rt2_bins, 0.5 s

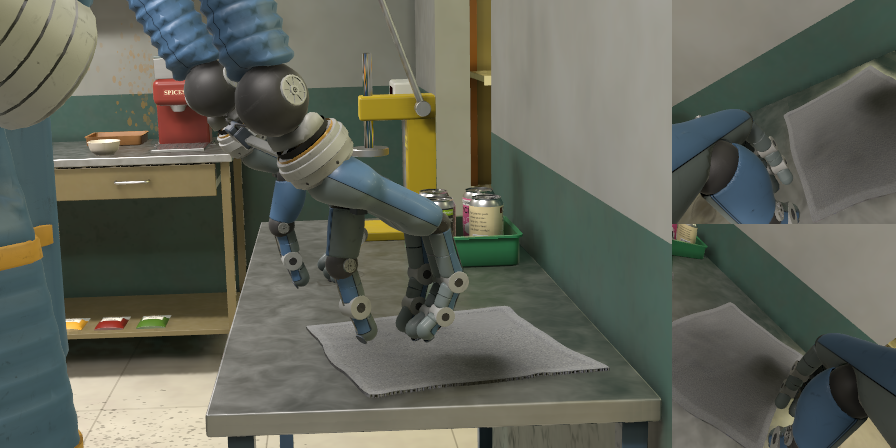R 526 -258 956, 0 -1 -100, 90 -43 1, 30, tips 26 46 198, 37 102 199, 7 103 199, -22 104 194. L 683 20 949, 0 0 -100, -91 42 0, 30, tips 26 -47 198, 37 -103 199, 7 -103 200, -22 -104 194. Camera -402 -1082 1313, 70 69 -19, 70 -72 -3

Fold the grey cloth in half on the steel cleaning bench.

0 128 138 108 127 127 113 205 128 128 128 128 128 128 128 128 128 128 128 128 119 117 111 126 127 111 205 128 128 128 128 128 128 128 128 128 128 128 128
